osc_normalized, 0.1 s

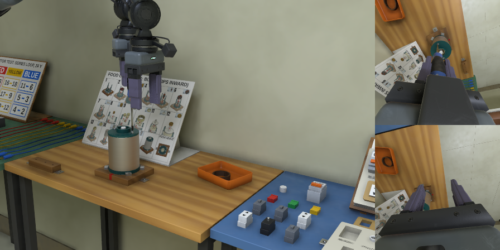R 383 -276 288, 1 0 -100, -93 -37 -1, 62. L 447 -73 301, 0 -1 -100, -98 21 -1, 30. Base. Camera -109 -1184 514, 54 80 -27, 83 -56 1

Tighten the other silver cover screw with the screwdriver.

[0.000, 0.000, 0.000, 0.000, 0.000, 0.000, -0.32, 0.002, -0.001, -0.006, 0.001, -0.002, 0.349, 0.99, 0.000, 0.000, 0.000]
